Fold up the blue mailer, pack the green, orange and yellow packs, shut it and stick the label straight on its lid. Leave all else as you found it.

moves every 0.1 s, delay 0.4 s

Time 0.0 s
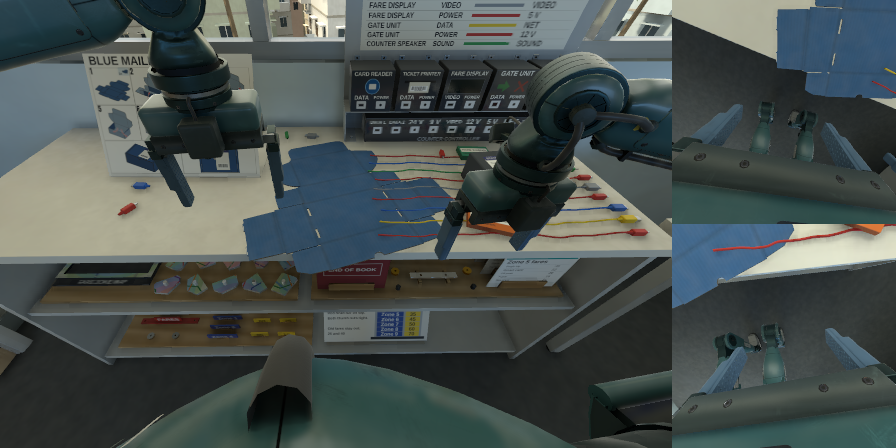C546 R554577314500600501599500515110e623534285 L466558321501600500599499514110e400517288 E492546

hold
R500497500 L500497500
R500491500e500491500 L500491500e500491500
R500483500e500482500 L500483500e500482500
R500476500e500477500 L500476500e500477500
R500474500e500477500 L500474500e500477500
R500474500e500477501 L500474500e500476500
R500477500e500477500 L500477500e500477500
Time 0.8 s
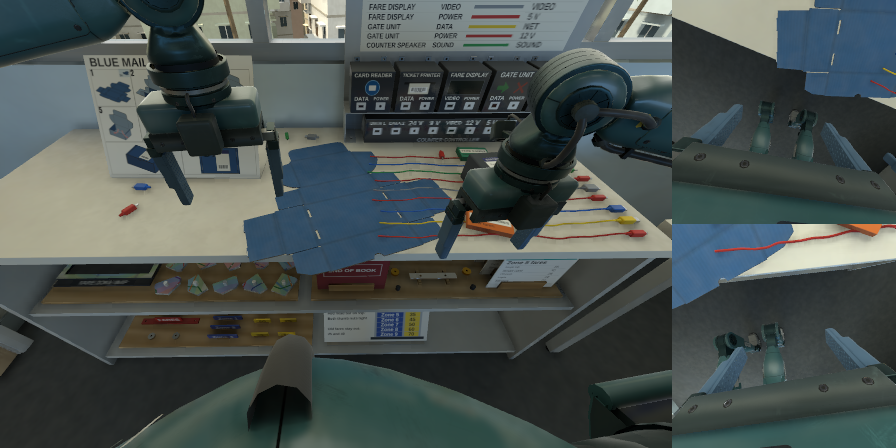C546 R554577314500600501599500515110e623535285 L466558321501600500599499514110e400518288 E492546

R500481500e500478500 L500481500e500478500
R500487500e500482499 L500487500e499483500
hold
hold
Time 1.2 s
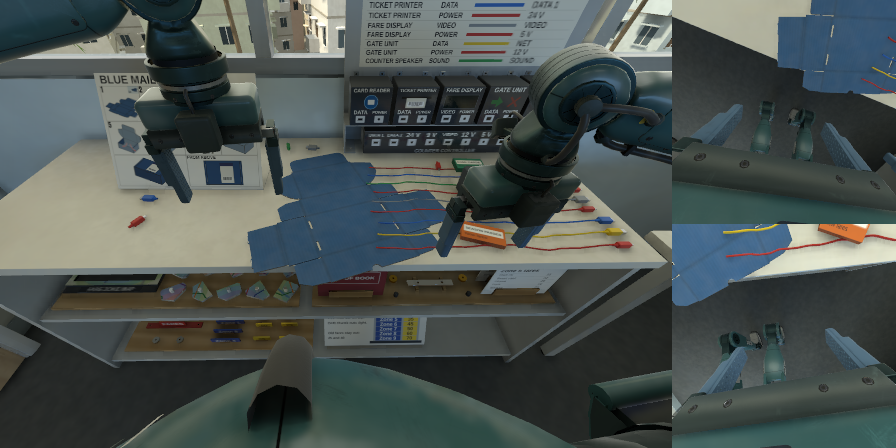C546 R554575314500600501599500515110e623535285 L466557321501600500599499514110e400517288 E492546

R500500500
hold
hold
hold
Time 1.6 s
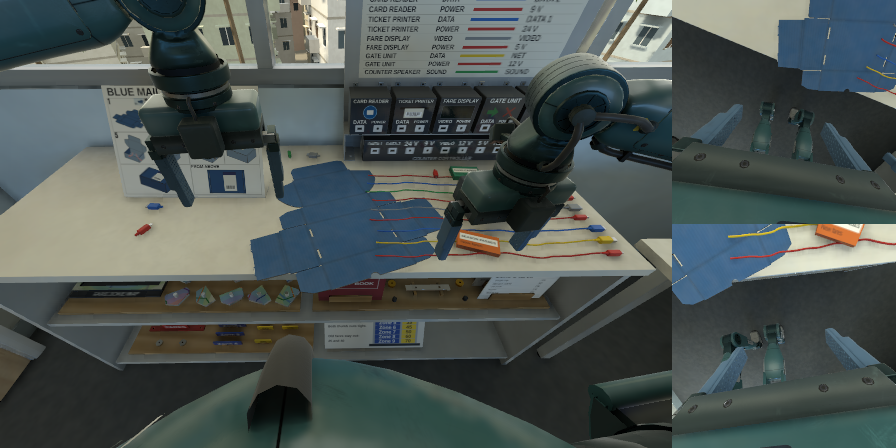C546 R554577314500600501599500515110e623534285 L466558321501600500599499514110e400516288 E492546

B501497502
B502492504
B502486506
B503481508
B504477511
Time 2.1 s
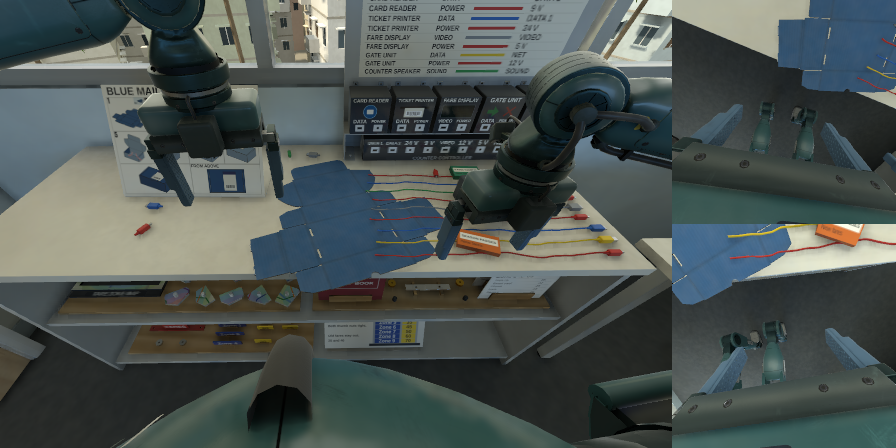C546 R554577314500600501599500515110e623534285 L466558321501600500599499515110e400516288 E492546

B505474513
B506470515
B507467516
B507464517
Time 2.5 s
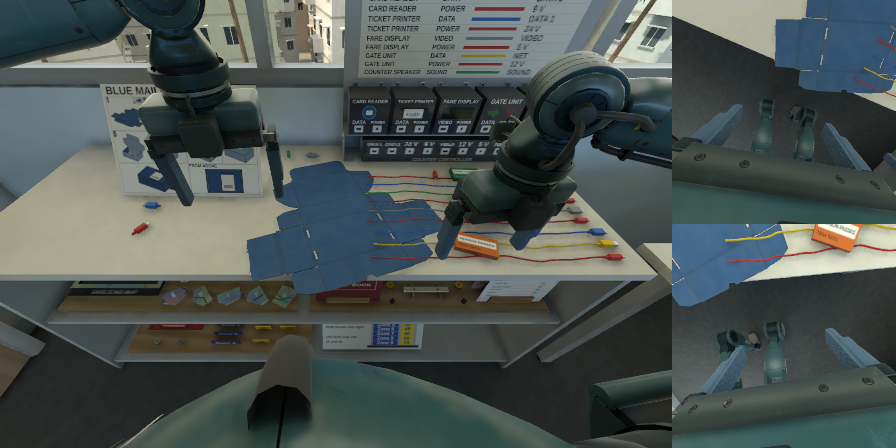C546 R554577314500600501599500515110e623534285 L466558321501600500599499514110e400516288 E492546

B507463518
B508463518
B508463518
B507463518
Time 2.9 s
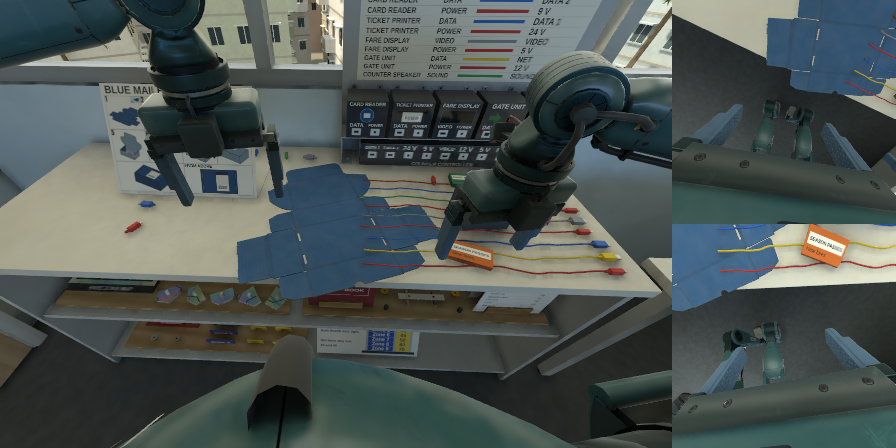C546 R554577314500600501599500515110e623534285 L466558321501600500599499514110e400516288 E492546

B507464517
B507466516
B506469515
B505473513
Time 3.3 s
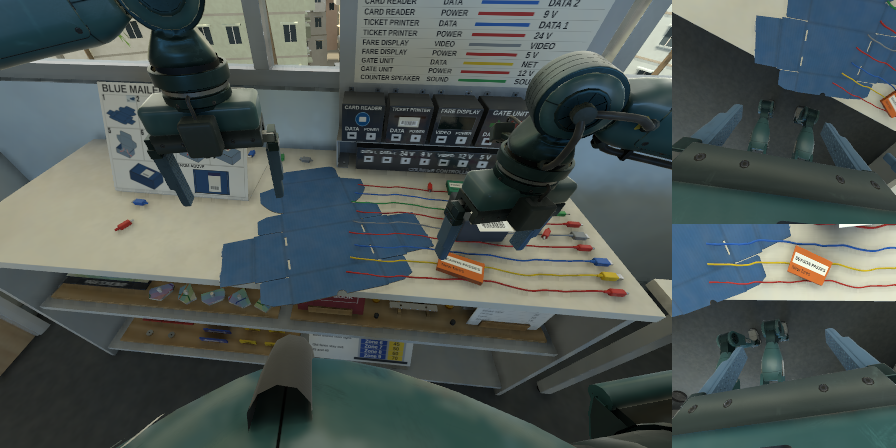C546 R554577314500600501599500515110e623534285 L466558321501600500599499514110e400516288 E492546

B504477511
B504481509
B503485507
B502490505
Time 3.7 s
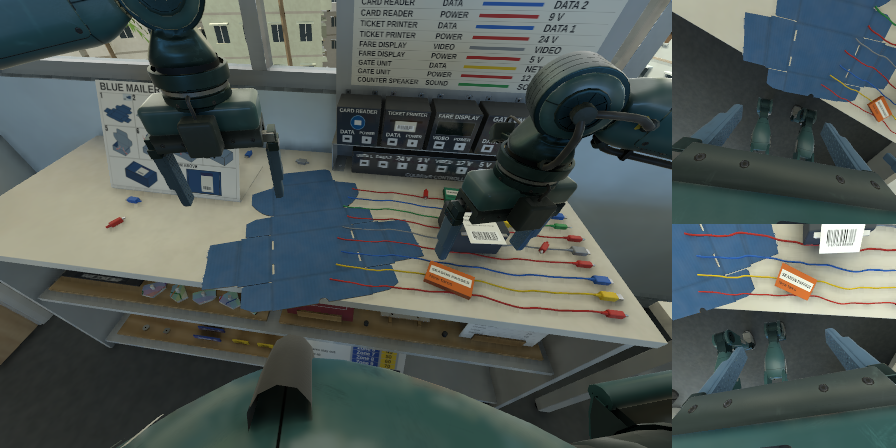C546 R554577314500600501599500515110e623534285 L466558321501600500599499515110e400516288 E492546

hold
hold
hold
hold
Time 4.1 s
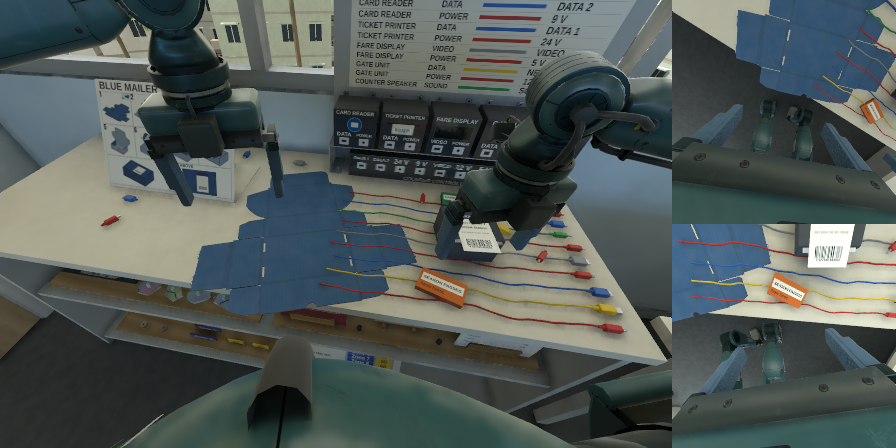C546 R554577314500600501599500515110e623534285 L466558321501600500599499514110e400516288 E492546

hold
E504502
E518509
E532517
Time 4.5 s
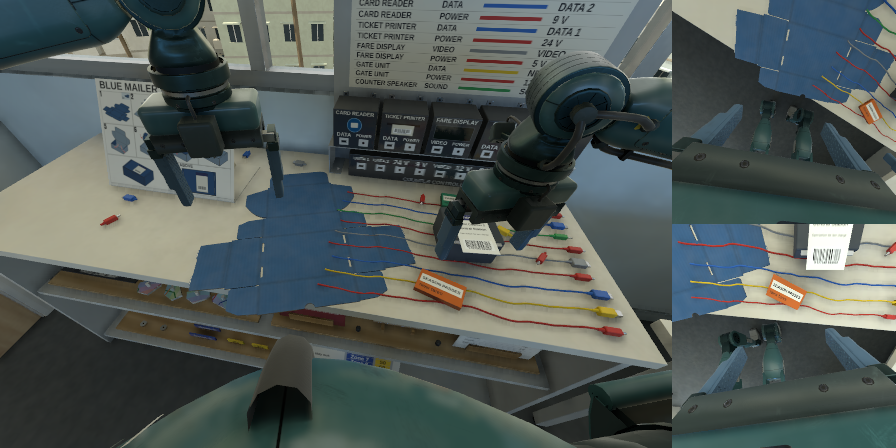C546 R554577314500600501599500515110e623534285 L466558321501600500599499514110e400516288 E492546

E536519
hold
hold
hold
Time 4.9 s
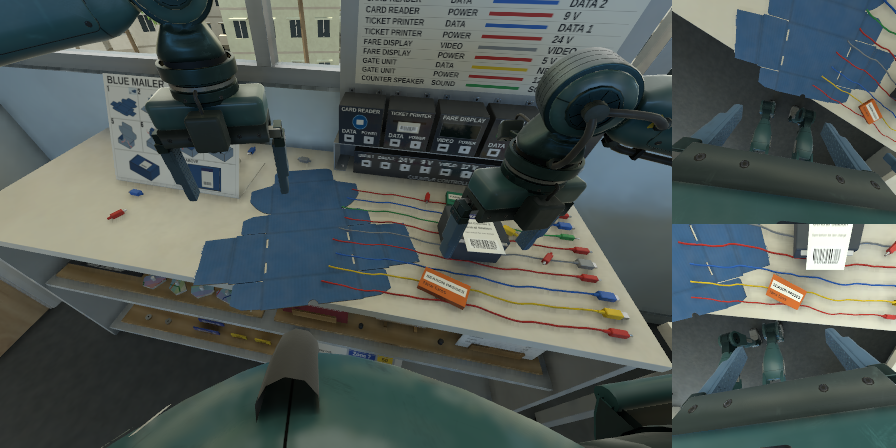C547 R557577312500600501599500512110e625533281 L469558322501600500599499511110e402516292 E494547

hold
hold
hold
hold
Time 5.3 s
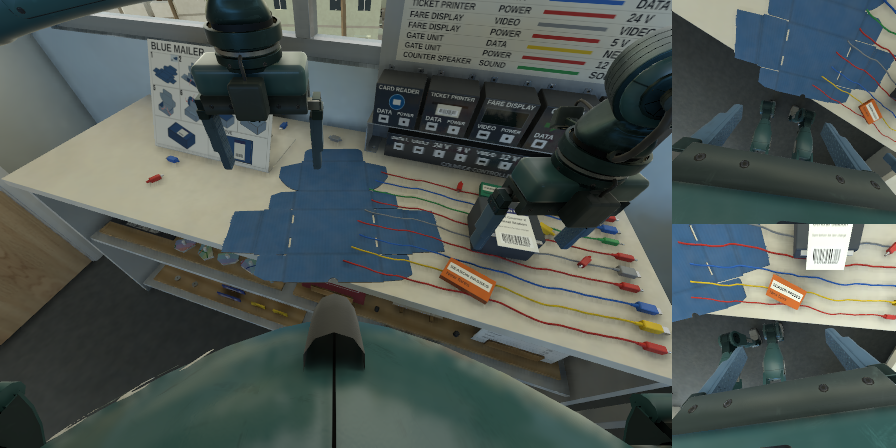C550 R565575307500600501600500501110e629532268 L479557326501600500600499500110e409515303 E500550

R493501499498503504500 L497506504
R484501497495507508500 L492514510
R472501496491512514500 L485525519
R461500496486518519500 L480534526500500499500
R453496497482523523500 L475544533500500498500
R448492499479527525500 L471550537
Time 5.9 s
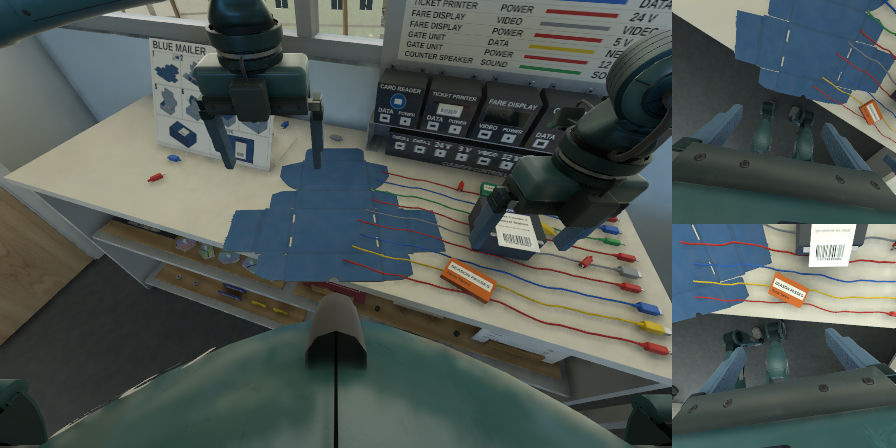C550 R563576306496600499600504498110e629532268 L479558327501600500600499500110e409516303 E500550

R449487503477530525500e496506508 L470552539500500499500e491525498
R452483508475531524500 L471551538e496524500
R457481515474531522500 L473547535501500499500e499521501
R462480520472531520500 L477540529
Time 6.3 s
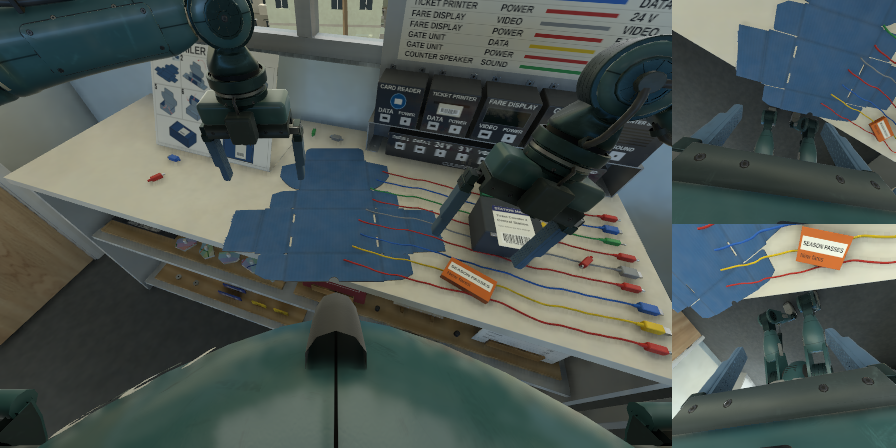C550 R546575304466592483590528467110e628534272 L470574339503600500600497500110e404524303 E500550

R468479526471531518500 L484528522
R473480531471531517500 L490518514
R478482536470531516500 L495509507
R483485541469531516500 L499502502500499499500
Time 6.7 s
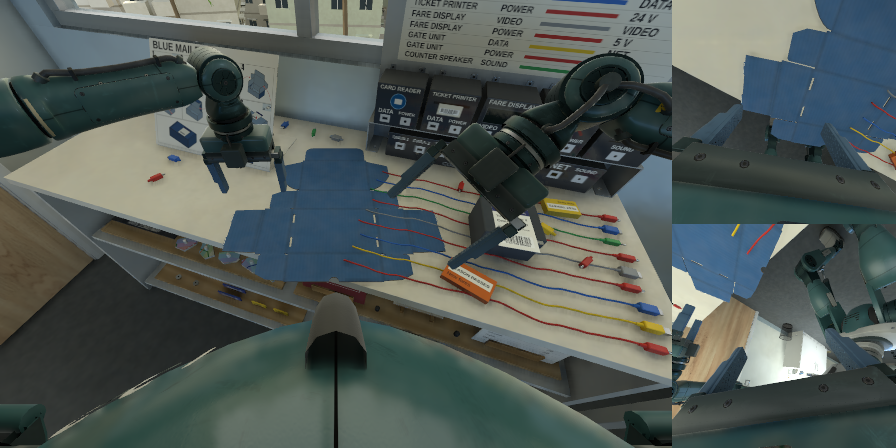C550 R527568309429567477554531422110e626537276 L458595355505600500600495500110e402535303 E500550

R489489545469530515500
R495494547469530514500e496504505 L500500500500500500500
R500499550469530513500e498499504
R505503551468531513500
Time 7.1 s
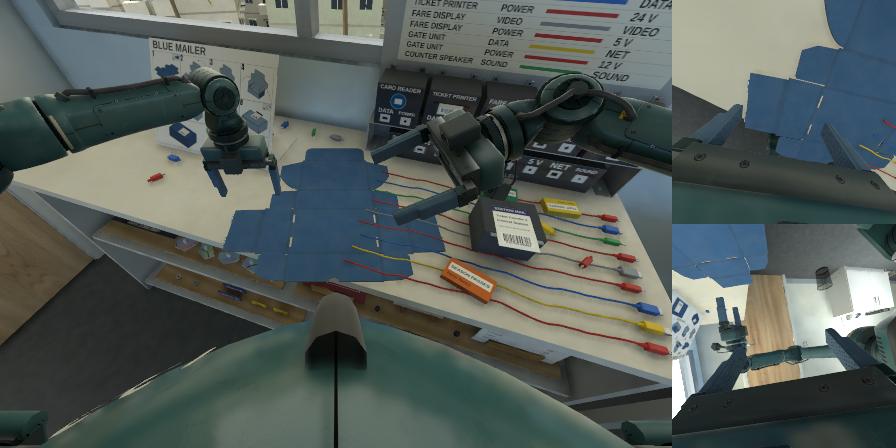C550 R516559322408539490509498400110e624541278 L454601360505600500600495500110e403539303 E500550

R511509551468531513500
R516514551468531513500
R519517549469530513500
R522518547469531514500
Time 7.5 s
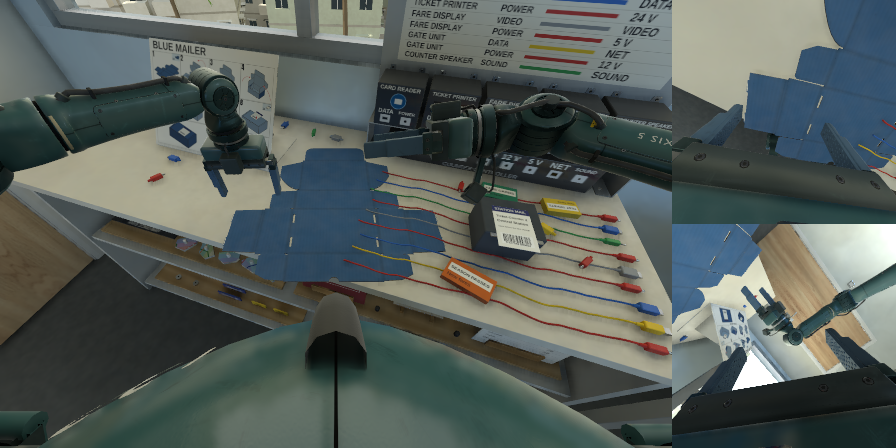C550 R514557342404521518474452416110e622543281 L454601360505600500600495501110e403539303 E500550

R524517544469531515500
R524516541470531516500
R525515538471531516500
R525516533471530517500
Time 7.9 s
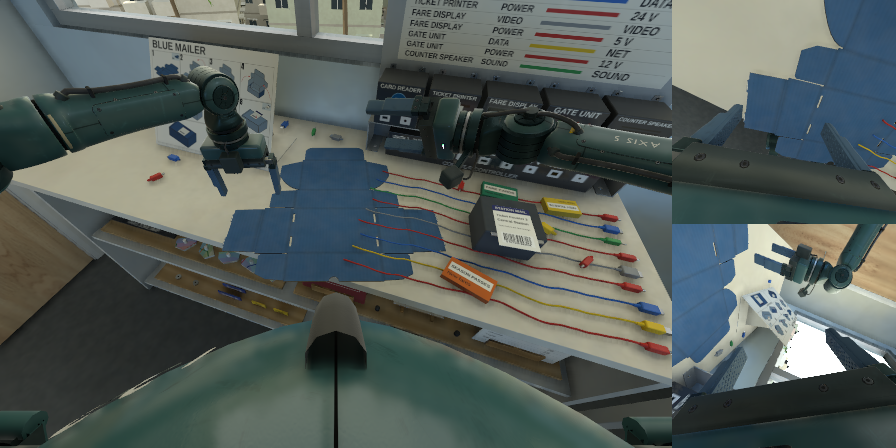C550 R520562364415519549460416464110e620541284 L454601360505600500600495501110e403539303 E500550

R526518528471531517500
R525521522472531517500
R524523515472531516500
R524526509472531516500
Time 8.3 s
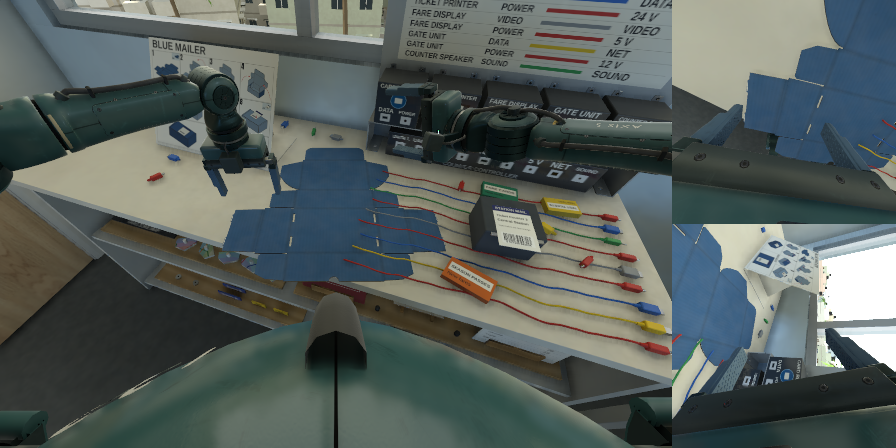C550 R530569381437529572480404520110e616533289 L454601360505600500600495501110e403539303 E500550

R523526503472532515500e486491510
R520528497472532515500e491502508
R516529489471532514500e491504508
R514527483471533513500e490502508
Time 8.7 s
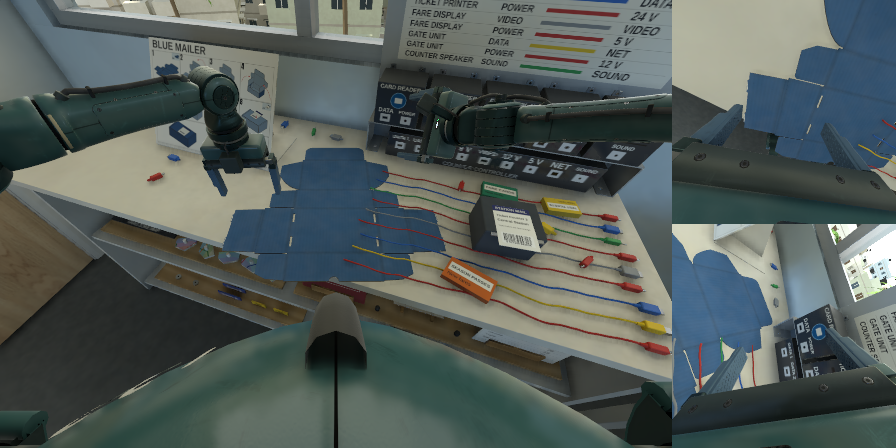C550 R541578389462548579522422559110e609523294 L454601360505600500600495501110e403539303 E500550

R509524476471533512500e489500508
R507522471470533511500e489501508
R502518466470532509500e488501508
R499514462470532507500e488501508
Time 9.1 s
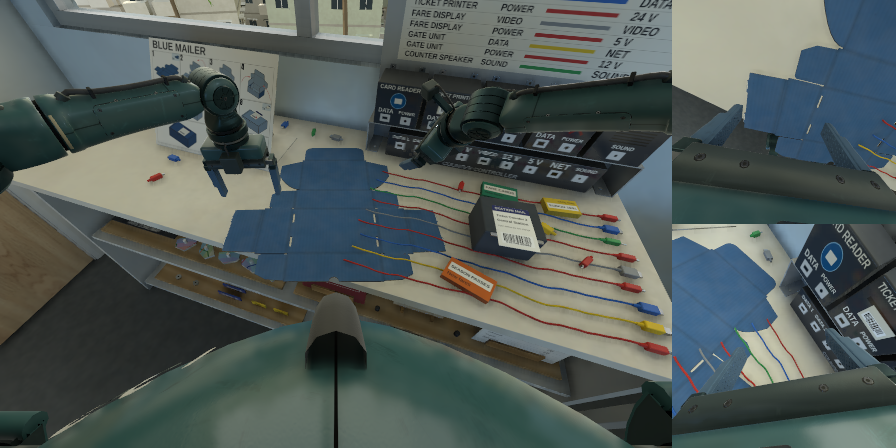C550 R549590387483573566565458563110e604522298 L454601360505600500600495501110e403539303 E500550

R496509462472529505500e489501507
R495505466475524504500
R495502474482517503500
R497500483488511501500
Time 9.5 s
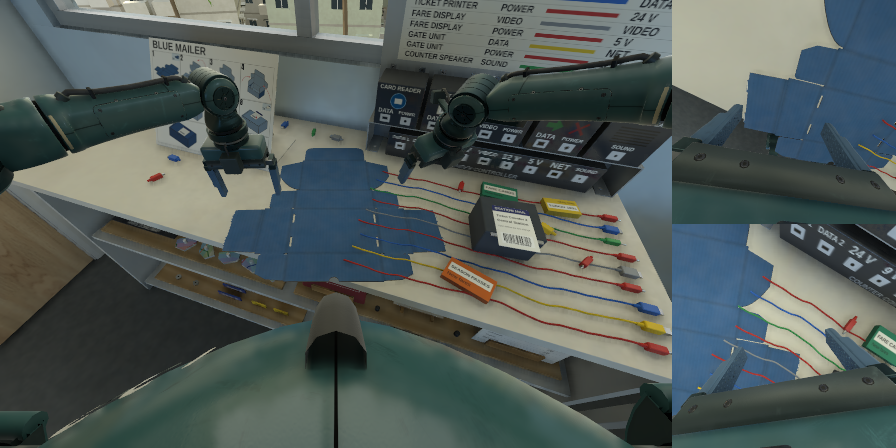C550 R551599374494594533594493534110e600522301 L454601360505600500600495501110e403539303 E500550

R498500492494505500500
hold
R500500500
hold
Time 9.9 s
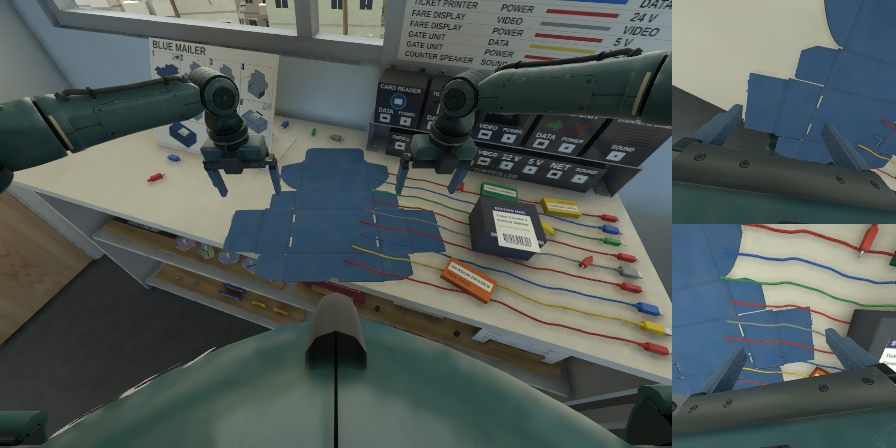C550 R549601361495600503600505504110e596524303 L454601360505600500600495501110e403539303 E500550

R500500500500500500460 L500500500500500500460
R498503503500500501460 L501503503500500500460
R497507506500500501460 L502506506500500499460
R494512511500500501460 L503512511500500499460
R492517516500500501460 L505517515500500499460
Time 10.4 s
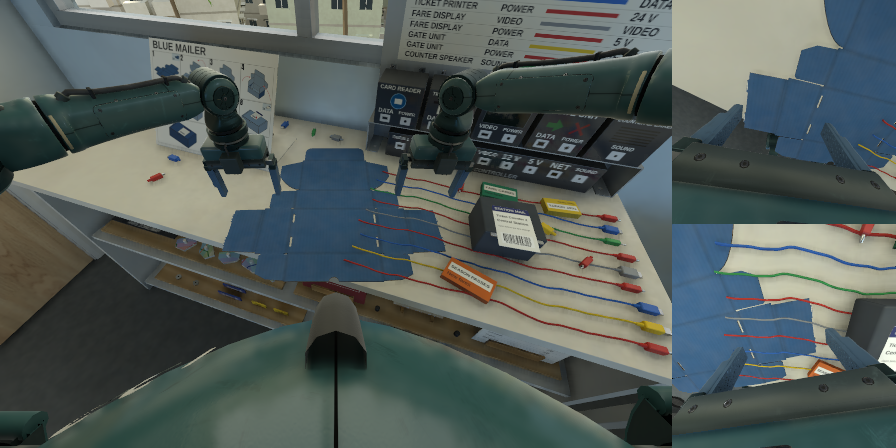C550 R549601360495600500600505501110e596524304 L454601360505600500600495501110e403539303 E500550

R489522521500500502463 L506522520500500498462
R488525523500500502500 L507525522500500498500
R487525522500500502500 L506526522500500498500
R488525521501500502500 L506525520
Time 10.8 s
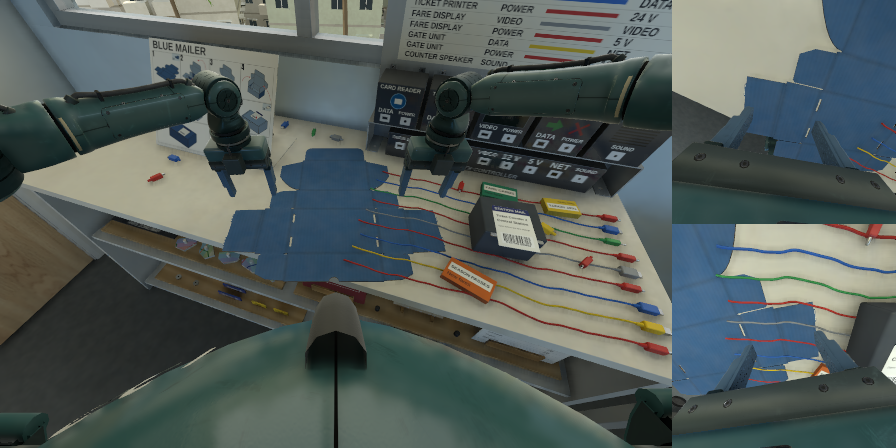C550 R548604363494600500600506501077e593526305 L455604362506600500600494501078e405541304 E500550

R491524517e475519507 L505523516501500499500
R493522512501500501500 L505521512501500499500
R495518507 L503518507
R497515503 L503515503
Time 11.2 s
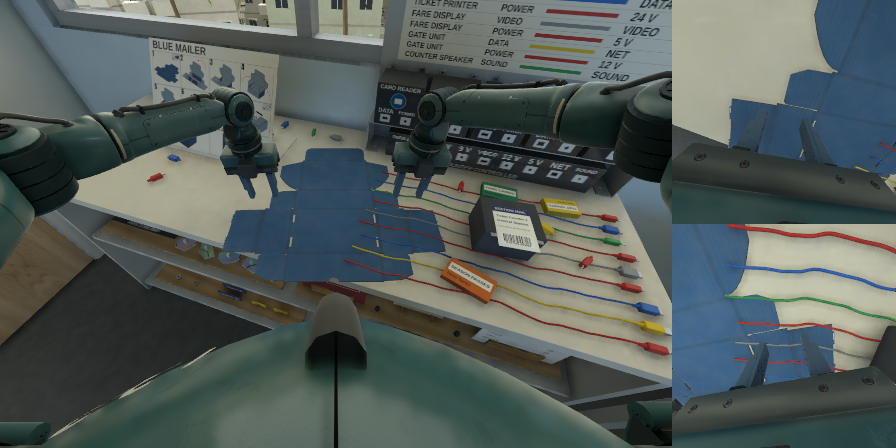C550 R543614372491600499600509501041e583536311 L457614371509600499600491501042e415547308 E500550

R498510501 L501510501
R499506501500500500500 L501506500
R499507501
hold
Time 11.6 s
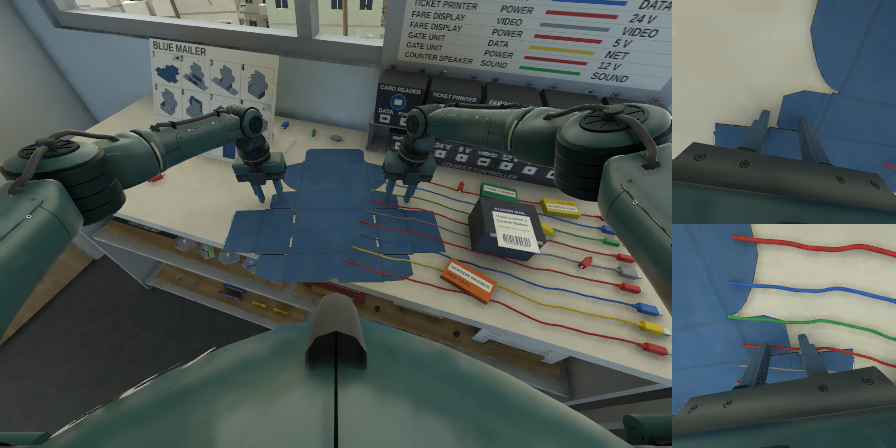C550 R539623377489599500599511501040e574544313 L459623377510599500599490501040e424553310 E500550

hold
R494503500 L506502500
R489500501 L511500500
R486499500 L513499500
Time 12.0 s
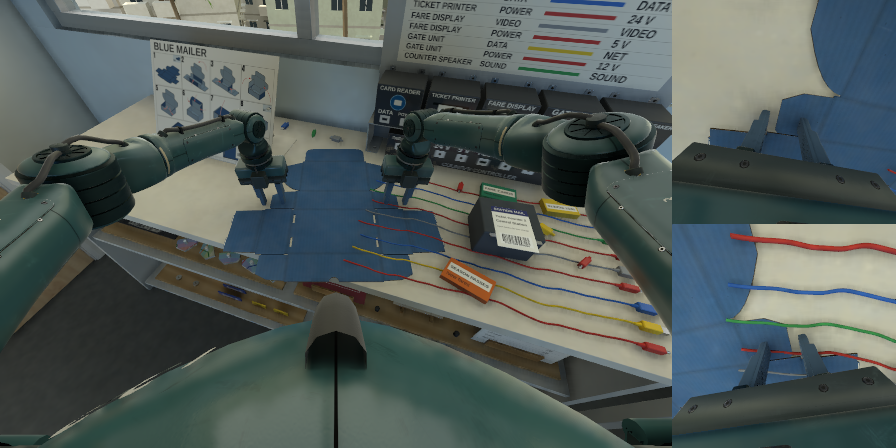C550 R539625378490599500599510500040e572546314 L459625378510600501600490501040e425554311 E500550

R490499500 L509498500
R493497500 L506496500
R493494500 L507493500
R491489499 L509489499
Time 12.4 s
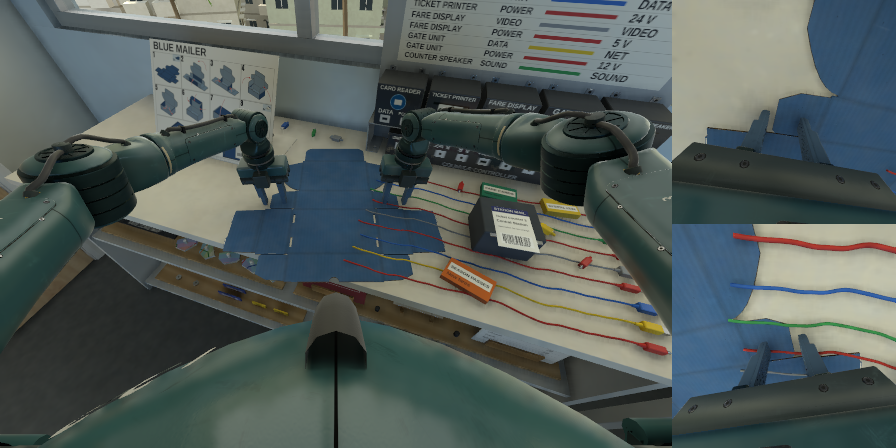C550 R537625378490600500600510500040e571546313 L461625377509600500600491501040e426554311 E500550

R489485499 L511486499500501497500
R487483499500500505500 L514484500500501495500e498491501
R484484499500500509500 L516484500500501492500
R481485499500499512500 L519485500500500489500
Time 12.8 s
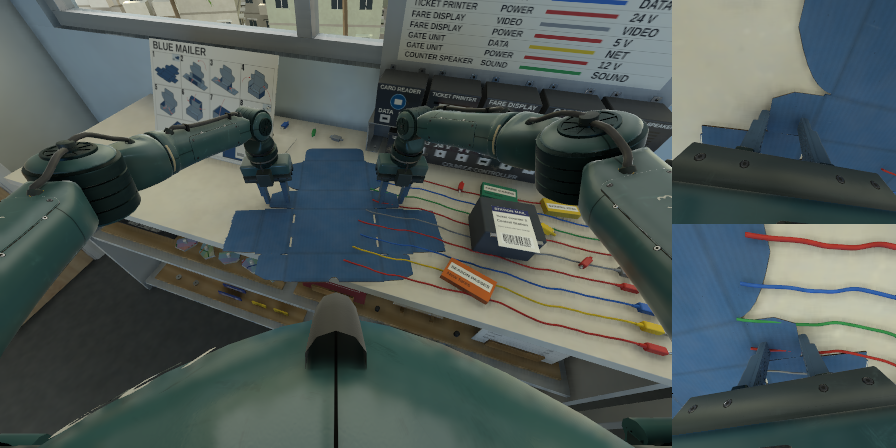C550 R536624378491600500600509500041e570545313 L462624377509600500600491501041e427553311 E500550

R479488499500499514500e508496499 L521487499500500486500
R477491499500499515500e508499498 L523491499500501484500
R476495499499499516500 L524495499499501483500
R474501499499499517500 L526501499499501483500
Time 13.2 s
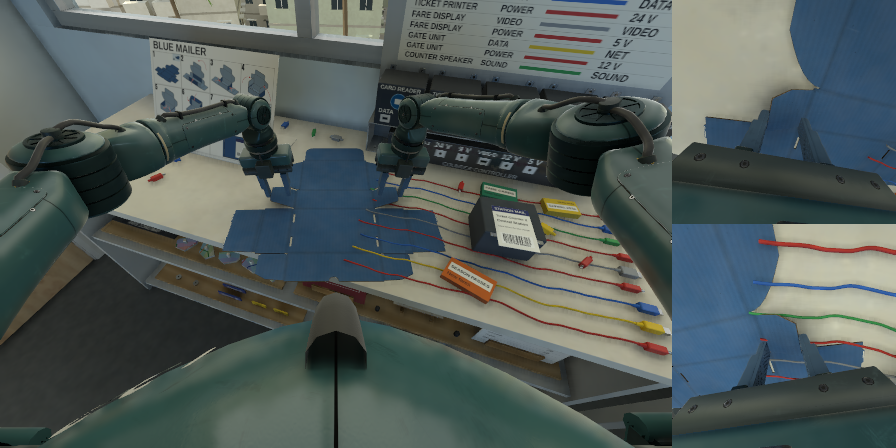C550 R534617378487599500599513500042e573542314 L464617378512599500599488501042e425550312 E500550

R474508499499500517500 L527508499499501483500
R473515499499499515500 L528515499499501485500
R473522499499499511500 L527522499499500489500
R476529499499500506500 L522530499498500494500
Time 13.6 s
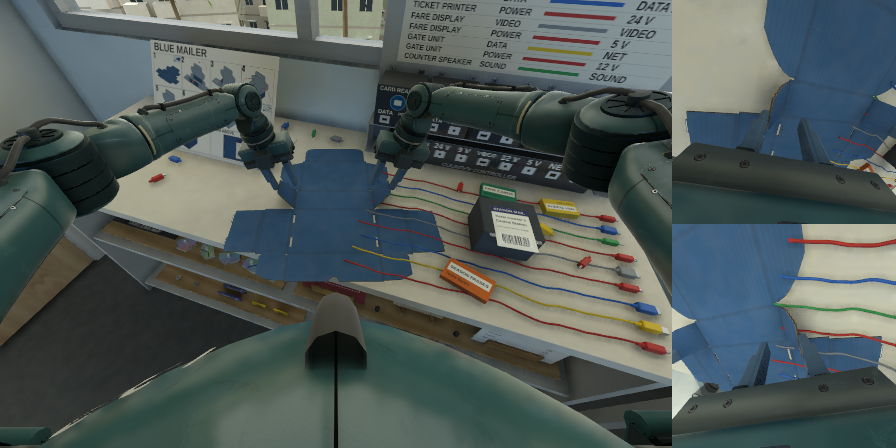C550 R528610379470595501595530500041e576540314 L471610378530595501595470501040e422550312 E500550

R478519500 L521519501
R485513499 L516513499
R489516499 L512516499
R494516500 L506516500
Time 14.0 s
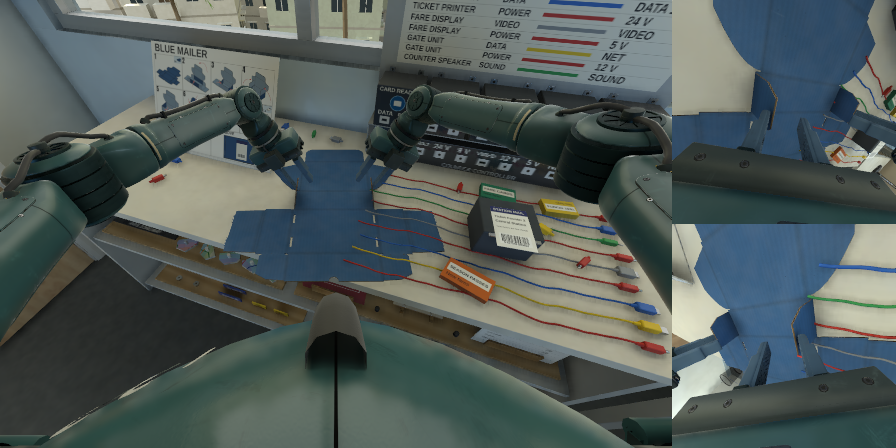C550 R518611378453588500588547501040e576546313 L481611378547588500588453501040e424555311 E500550

R497511500 L502511500
R498507499 L501508498
R498507497 L501508497
R499507494 L501507494
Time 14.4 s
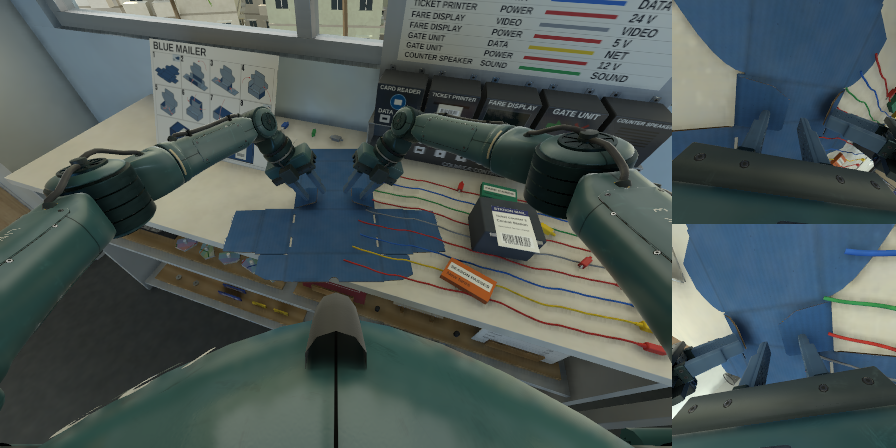C550 R511618378450587500587550500040e570552313 L488619377550587500587450501040e430559310 E500550

R499506490 L501507490
R499506487e510497499 L501507488e486502497
R498507488498499501500 L501507488e488501497
R498506490 L501507490
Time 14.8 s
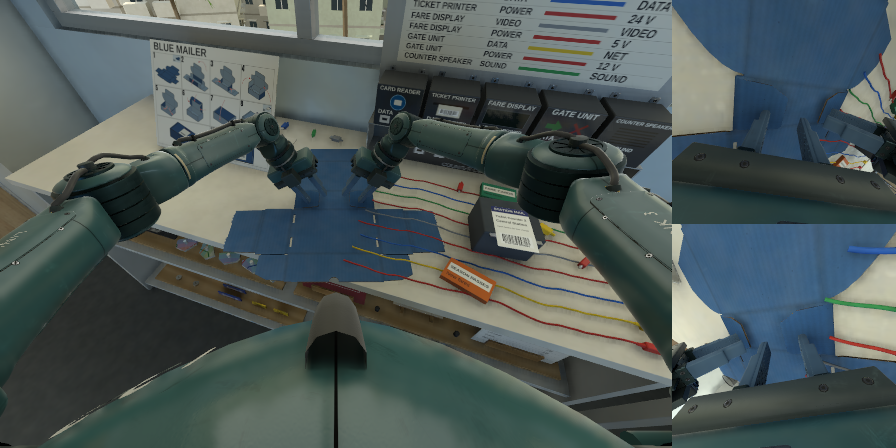C550 R510620378450587501587550500040e570553313 L488620378550587501587450500039e430560310 E500550

R499506492 L501507493
L502507495
hold
hold
